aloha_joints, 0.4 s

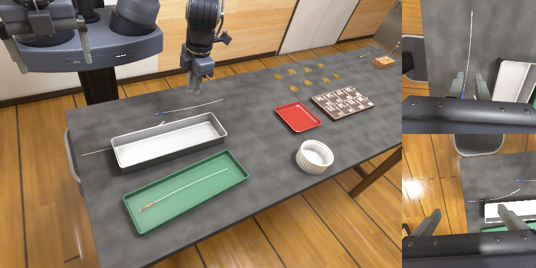R joints -19 23 2 100 -21 66 31, 429 -120 234, 0 0 -100, 0 100 0, 110. L joints 5 33 7 111 -36 43 -61, 430 210 84, -1 0 -100, 100 1 -1, 22. Torso joints 525. Camera 952 -94 551, -55 38 -74, 45 88 12
[0.083, 0.577, 0.116, 1.930, -0.630, 0.752, -1.058, 0.20, -0.330, 0.394, 0.040, 1.748, -0.374, 1.157, 0.548, 1.00, 0.525]

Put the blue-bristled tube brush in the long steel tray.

[0.083, 0.596, 0.112, 1.942, -0.658, 0.720, -1.073, 0.20, -0.330, 0.394, 0.040, 1.748, -0.374, 1.157, 0.548, 1.00, 0.525]
